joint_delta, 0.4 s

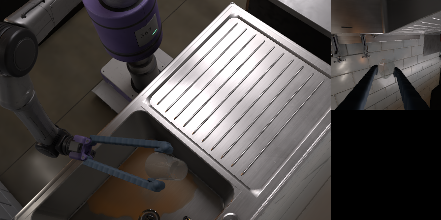R joints 67 63 108 90 104 -159, 641 -412 503, 87 42 24, -47 86 20, 81. Torso joints 205. Camera 906 -514 1542, -33 21 -92, 72 68 -10

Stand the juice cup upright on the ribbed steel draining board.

R508447512474426638496
